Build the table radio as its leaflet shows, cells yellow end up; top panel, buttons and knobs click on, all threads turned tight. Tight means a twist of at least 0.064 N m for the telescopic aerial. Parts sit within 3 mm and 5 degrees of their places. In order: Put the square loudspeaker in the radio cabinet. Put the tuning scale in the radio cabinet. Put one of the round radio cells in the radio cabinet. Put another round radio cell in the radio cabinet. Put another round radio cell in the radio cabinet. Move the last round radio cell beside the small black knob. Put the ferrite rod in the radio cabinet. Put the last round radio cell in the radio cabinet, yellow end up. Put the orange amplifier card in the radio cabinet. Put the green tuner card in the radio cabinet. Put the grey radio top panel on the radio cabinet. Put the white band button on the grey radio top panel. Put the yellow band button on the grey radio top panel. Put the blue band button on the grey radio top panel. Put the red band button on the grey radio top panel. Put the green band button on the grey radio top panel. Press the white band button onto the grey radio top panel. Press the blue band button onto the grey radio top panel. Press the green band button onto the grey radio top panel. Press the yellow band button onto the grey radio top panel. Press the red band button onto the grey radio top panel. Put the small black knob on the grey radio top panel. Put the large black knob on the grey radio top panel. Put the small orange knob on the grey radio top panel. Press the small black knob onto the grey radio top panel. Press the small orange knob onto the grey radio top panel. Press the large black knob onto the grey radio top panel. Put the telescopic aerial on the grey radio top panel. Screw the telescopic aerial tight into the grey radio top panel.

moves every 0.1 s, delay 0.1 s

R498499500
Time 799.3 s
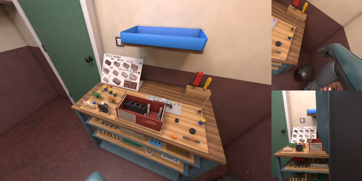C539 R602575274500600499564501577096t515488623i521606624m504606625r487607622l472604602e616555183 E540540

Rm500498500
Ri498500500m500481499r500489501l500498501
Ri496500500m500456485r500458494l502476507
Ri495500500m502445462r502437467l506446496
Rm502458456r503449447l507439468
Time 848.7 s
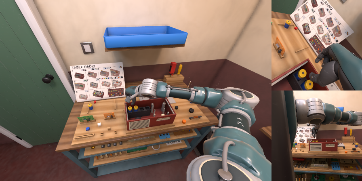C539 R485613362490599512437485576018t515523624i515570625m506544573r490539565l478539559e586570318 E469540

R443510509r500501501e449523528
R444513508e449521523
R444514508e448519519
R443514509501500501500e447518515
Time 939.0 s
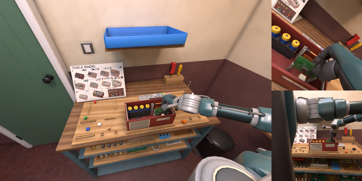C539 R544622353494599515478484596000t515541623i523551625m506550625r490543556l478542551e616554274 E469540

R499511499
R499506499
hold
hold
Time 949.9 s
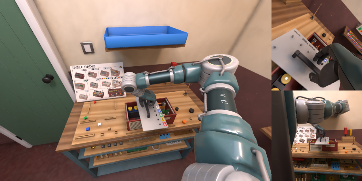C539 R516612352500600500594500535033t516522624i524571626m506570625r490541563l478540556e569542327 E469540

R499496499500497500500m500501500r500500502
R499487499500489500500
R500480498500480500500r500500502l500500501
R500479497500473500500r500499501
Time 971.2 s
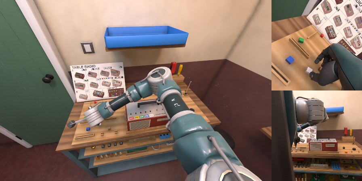C539 R440638340497600506457494590014t515526624i515567625m506544574r490541566l479539560e526559336 E469540

hold
hold
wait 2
R500508500
R501518501
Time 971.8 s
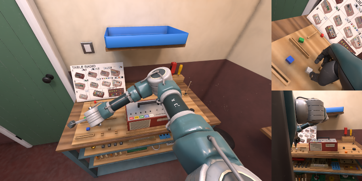C539 R440638340497600506457493590014t515526624i515567625m506544574r490541566l479539560e526559336 E469540

R501522500
R500519500
R499513500e497507499
R500507499e497503499
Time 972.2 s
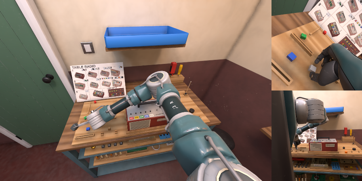C539 R440646341497600506458494590014t515526624i515567625m506544574r490541566l479539560e525564335 E469540

R500502498e500500500
hold
hold
hold
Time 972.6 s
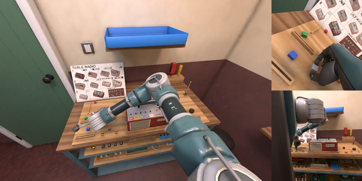C539 R440648341497600506457493590014t515526624i515567625m506544574r490541566l479539560e525565335 E469540

R499500499
hold
Rt500505500i500497500
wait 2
Rt500504500i500497500
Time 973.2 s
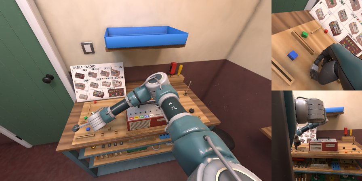C539 R440648341497600506457494590009t515530624i516565625m506544574r490541566l479539560e525565335 E469540

R500500499i500497500
Rt500504500
Rt500504500i500497500
Rt500504500i500496500
Rt500502499i500499499
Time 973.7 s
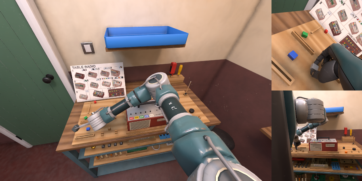C539 R440648341497600506457494590004t515533625i515562625m506544574r490541566l479539560e525565335 E469540

Rt500506498i501495498m500500498r500500498l500500499
Rt501510497i502491497m500500497r500500497l500500497
Rt501511496l501500497
R501493499500498500500i501491498m500500497r500500497
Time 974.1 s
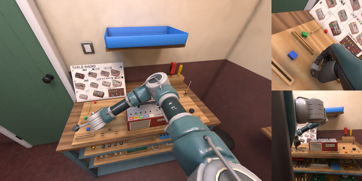C539 R440648341497600506457494590003t515534624i516561625m506544572r490540563l479539557e525565335 E469540

R504481499500496500500t501510497i501490497m500500497r500500497l501501498
R514469500500493500500m500500497l500500498
R528464500500489500500m500500497r499500497l500500498e541473502
R540463502500485500500m500500497l500500498
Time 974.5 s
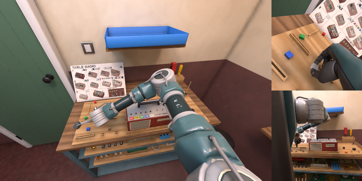C539 R446638342497600505449494586003t515535624i516561625m506544568r490540560l479539555e536558336 E469540

R547465503500483500500m500500497r500501497l500501498
R549468502500481500500e571475485
R548469502500480500500m500500497r500501498l500501498
R546471502500480499500
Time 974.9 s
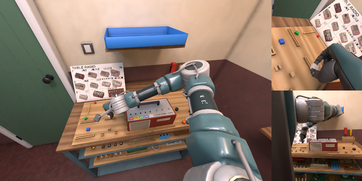C539 R466624343495600504428493569003t515535624i516561625m506544565r490541558l479541552e563547331 E469540

R544472502500480499500e562493469
R544472502500480500500m500501498r500501499l500501499e558502465
R544472502500480500500e554510463
R544472502500480500500e545516464
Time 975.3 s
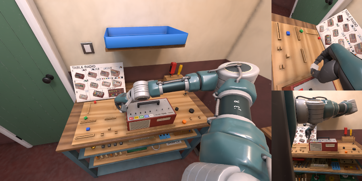C539 R484612345494600503412493547003t515535624i516561625m506545563r490542556l478542551e587547317 E469540

R544472502500480499500
R545472503500480499500
R546472502500479499500
R548478502500479499500
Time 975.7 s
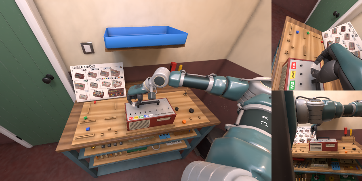C539 R502601346493600501402493520003t515535624i516561625m506545562r490542556l478542551e601553304 E469540

R551489502500480499500
R546509501500482499500
R532532501500483499500
R517542500499487498500
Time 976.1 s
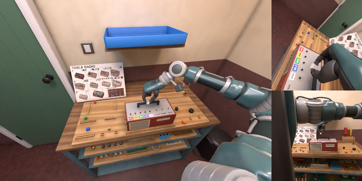C539 R519601347492600500400492497003t515535624i516561625m506545562r490542556l478542551e606557297 E469540

R506538500500491498500
R501525499500495499500
R500513498
R500505498
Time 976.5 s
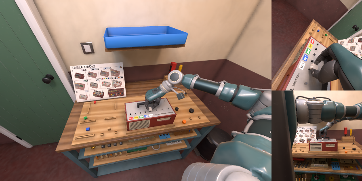C539 R522615347493600498401493486003t515535624i516561625m506545562r490542556l478542551e605557298 E469540

hold
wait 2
R499499498
R499499497
R499501497
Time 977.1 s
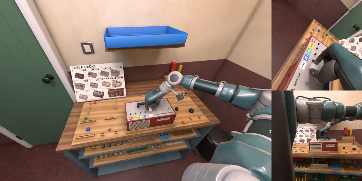C539 R522615347494600499401493486003t515535624i516561625m506545562r490542556l478542551e605557298 E469540

R499502498
R499504498
R500504498
R500504498
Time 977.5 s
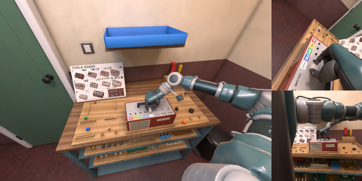C539 R521617347494600498401493486003t515535624i516561625m506545562r490542556l478542551e605557298 E469540

R500504499
R500504499
hold
hold
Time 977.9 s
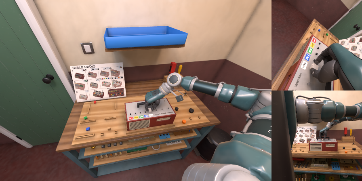C539 R521617347493600499401493486003t515535624i516561625m506545562r490542556l478542551e605557299 E469540

R500500499
R500497499
R500495499
R500493498
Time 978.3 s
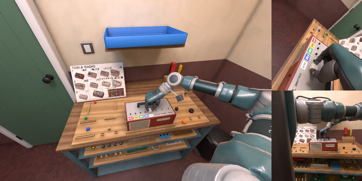C539 R522616347494600498401493486003t515535624i516561625m506545562r490542556l478542551e605557298 E469540

hold
R499497498
hold
hold
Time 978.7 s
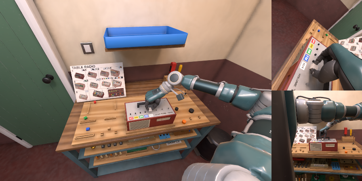C539 R521615347494600499401493486003t515535624i516561625m506545562r490542556l478542551e605557298 E469540

R500502498
R500505498501500501500
R500506498
R500505499
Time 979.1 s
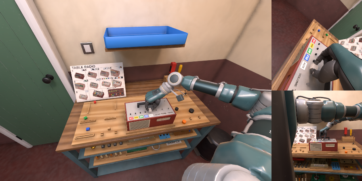C539 R522617347493600499401493486003t515535624i516561625m506545562r490542556l478542551e605557298 E469540

R499504499
R499503499
R499502498
hold
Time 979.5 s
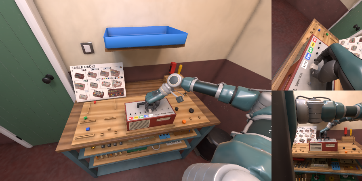C539 R521618347493600499401493486003t515534624i516561625m506545562r490542556l478542551e605557298 E469540

hold
hold
Rt501505499i500495499
Rt499500500i500499500
Rt500499500i500501500
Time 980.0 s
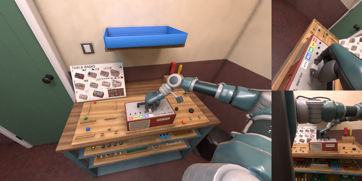C539 R521618347493600499401493486004t515534624i516561625m506545562r490542556l478542551e605557298 E469540

Rt500499500i500502500
Rt500498500i500503500
hold
Ri500501500
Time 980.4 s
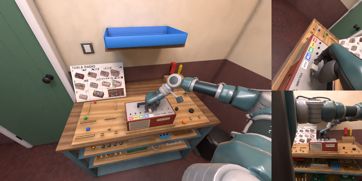C539 R521618347493600499401493486008t515531624i516563625m506545562r490542556l478542551e605557298 E469540

Rt500498500m500499502r500499502l500499501
R499493499t500498500m500499507r500500504l500498504
R499481500499500500500t500498500i499501500m500499509r500499503l501497504
R492470504498500500500r500499506l501499505
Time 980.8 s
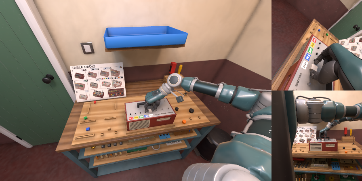C539 R521617347493600499401493486009t515529624i516564625m506544566r490542559l478540553e605557298 E469540

R482464512497500499500t500499500m500501504
R470471521496500499500m500500502r500499504l500500503
R461485529496500499500m500500502e464476540
R456500532495500499500r500500502l500500502e456476543
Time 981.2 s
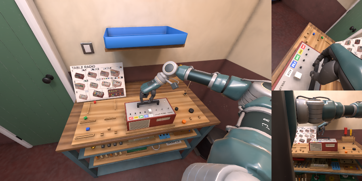C539 R511605355494600493401493486011t515528624i515565625m507544572r490540564l478539558e596551310 E469540

R456508533496500499500m500500502e451481541
R457517530495500500500
R459520530495500500500
R463528528496501499500e450516529
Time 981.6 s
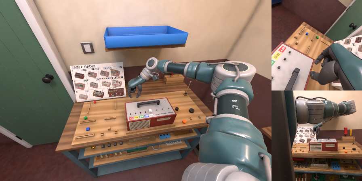C539 R493610368495599485401493486011t515528624i515565625m507543574r490540566l478539559e575546325 E469540

R467536524496501499500e452525524
R475544517496500500500e460534518
R483547511496500500500e466539511
R492544506e476536506
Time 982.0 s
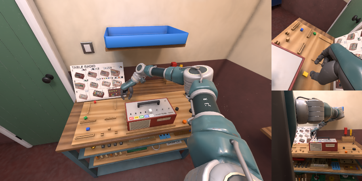C540 R482627376496598479401493487011t515528624i515565625m507544574r490540566l478539559e558558333 E469540

R497535502499501500500e485528502
R499524499e491519501
R500512498500500500500e493508501
R500503499e495504501
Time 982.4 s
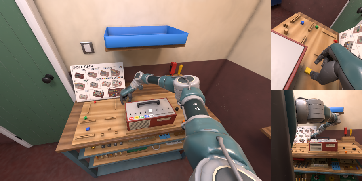C540 R481638377496597477401493488011t515528624i515565625m507544574r490540566l478539559e553566333 E469540

R499500498e496502501
hold
R500499498
hold
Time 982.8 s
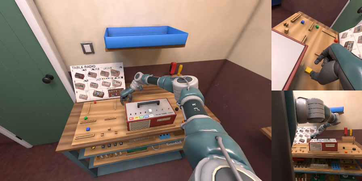C540 R481639377496597477401493487011t515528624i515565625m507544574r490540566l478539559e553567333 E469540

hold
R500508496500502500500t500497500i500502500
R500517494500504500500
R500521493500504499500i500502500e502517497
R500518495e500516497
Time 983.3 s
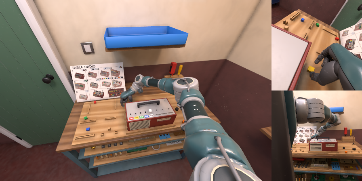C540 R481644376496597477401493491014t515526624i515567625m507544574r490540566l478539559e554570332 E469540

R499513496500501500500e497511499
R499506497
hold
hold
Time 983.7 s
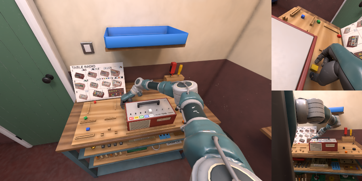C539 R481648375495597477401493492015t515526624i515567625m507544574r490540566l478539559e554572332 E469540

R500501498t500506500i500495500
hold
Ri500495500
Rt500505500i500495500
Rt500505500i501495500
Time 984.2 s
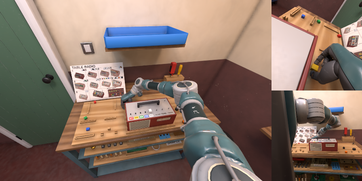C539 R481648375495597477401494492008t515530625i515562625m507544574r490540566l478539559e554572332 E469540

Rt500505500i501495500
Rt500502499i500498499
Rt501507498i501494498m500500499r500500499
Rt501511496i502491496m500500497r500500497l501500497
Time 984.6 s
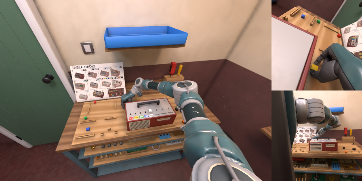C539 R481648375496597477401494492005t515531625i516559626m507544574r490540566l478539559e554572332 E469540

Rt501513496i502489496
R499493498m500500497r500500497
R499480498i501490497m500500497r500500497l500500498
R500462498t501510497i501491497m500500497l500500498
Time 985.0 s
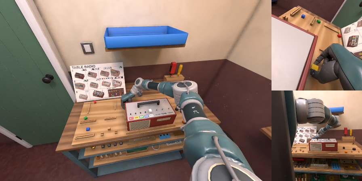C540 R481646375496597477401494492003t515533624i516559625m507544571r491540562l479539556e555571332 E469540

R501448497500499500500t501506499i501495499m500500497r500500497l500500498
R503441493t500504499i500495499m500500497l500501498e516472498
R505440488500498500500m500500497r499501498e517471497
R509443481m500500499e524474493
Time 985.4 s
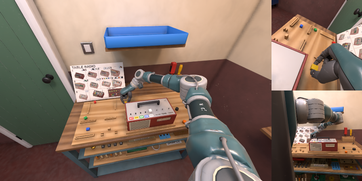C540 R482625374496597478401494491004t515532624i516559626m507544567r491540559l479540554e563559331 E469540

R513447474t501506498i501495498r499501500e529477488
R518453466499498500500t501508498i501494498r500501500
R521458461t501509498i501493498m500500499r500501499l500501499
R523468456499498500500i501491497m500501498r500501498
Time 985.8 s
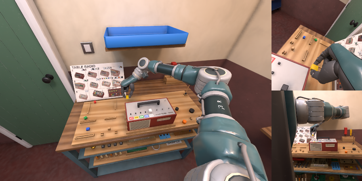C539 R488604363496597478401494489004t515532624i516559625m507544567r490541559l478541553e577551325 E469540

R525481452t501510497i501490497m500500497l500501498
R522502457500498500500t501511497i502489496m500501498r500501498
R516529470m500500498e521507483
R508543483
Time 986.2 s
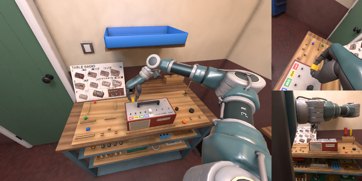C539 R498600346497597478401493487004t515533624i516559625m507545564r490542556l478542551e590553316 E469540

R503539493t501508498i501493498
R500526497t501505499i500496499m500500501r500500501
R500513498m500500502r500500502l501499501
R500505498m500499503l501499502
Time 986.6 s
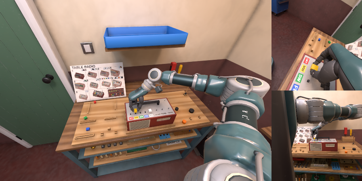C539 R499614343497597477401494486005t515532625i516559625m507545563r490542557l478542551e590555315 E469540

Rr500499502
hold
R499499499
hold
R499500499500499500500
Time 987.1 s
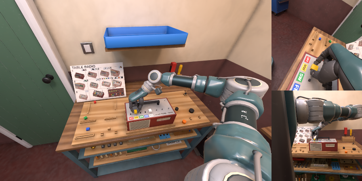C539 R499615343497597477401493486004t515532625i516559625m507544566r490541559l479541553e590556315 E469540

R500502500499499499500
R500504500
R500505499
R500504499
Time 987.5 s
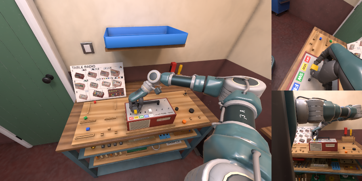C539 R499616343498597476401494485004t515532625i516559625m507544566r490541559l479541553e589556316 E469540

R500504498
hold
R499501498
hold
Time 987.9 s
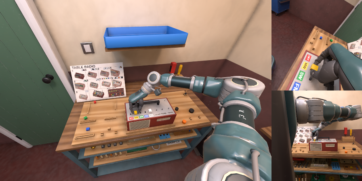C539 R500618343498597476401494486004t515532625i516559625m507544566r490541559l479541553e589556316 E469540

hold
hold
Rt500503499i500497499
Rt499500500i500499500
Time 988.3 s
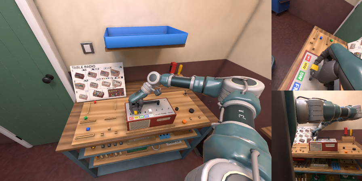C539 R499618343498597476401494486004t515532625i516559625m507544566r490541559l479541553e589556316 E469540

Rt500499500i500501500
Rt500498500i500502500
Rt501498500i500502500
Rt500497500i499503500
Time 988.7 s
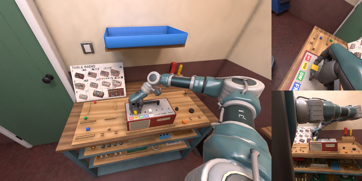C539 R499618343498597476401494486007t515530625i516561626m507544566r490541559l479541553e589556316 E469540

Ri499504500m500500502r500500502l500500502
Rm500498504r500500503l500498503
Ri500502500r500500504l501498503
Rm499499504l501498503
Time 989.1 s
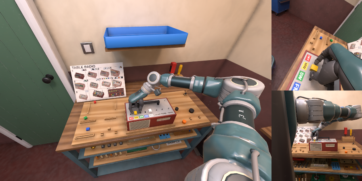C539 R499618343498597476401494486011t515528625i515565626m507543569r490541561l478540555e589556316 E469540

R498493499r500500502l500500502
R495480498r500500502l500500502
R483477496502500500500m500501502
R463485493503499501500t500501500l500500502e482493514
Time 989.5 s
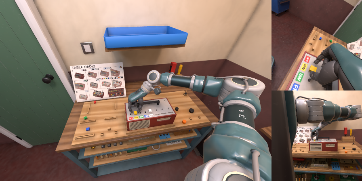C539 R498613343498597476401494486011t515528625i515566626m506542572r490541564l479539558e588555317 E469540

R448500491504499501500r500499501e470493522
R443512491505499501500m500501502
R444520491505500501500r500499501
R445523490505500501500
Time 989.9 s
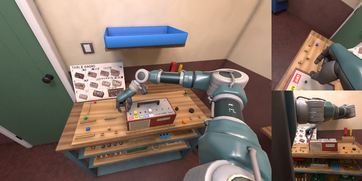C539 R478614340497598482401494484011t515529625i515566626m506543574r490540565l478539560e574553326 E469540

R446524490505499501500
R445523490506499502500e453506518
R445523491506500502500e451504516
R445524491506500501500e448504513
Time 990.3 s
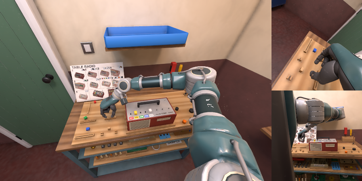C539 R455624337496599489402494482011t515529625i515566626m506544574r490540566l478539560e555555334 E469540

R446524491505500501500
R447523491505500501500
R453520492504500501500
R463516493503500501500e464509499
